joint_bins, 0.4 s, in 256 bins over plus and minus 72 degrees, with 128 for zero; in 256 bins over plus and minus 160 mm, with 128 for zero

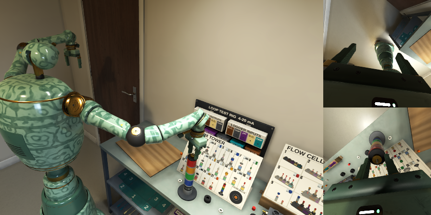R joints -28 75 56 59 113 -129 41, 211 -765 286, -1 1 -100, 62 79 0, 40. L joints 130 37 -111 71 160 -126 76, 518 286 507, 0 0 -100, 0 -100 0, 110. Torso joints 420. Base. Camera -561 -900 943, 82 34 -46, 40 -91 4

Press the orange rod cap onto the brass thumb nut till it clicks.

139 126 124 128 125 121 49 92 128 128 128 128 128 128 128 255 128 128 128 128
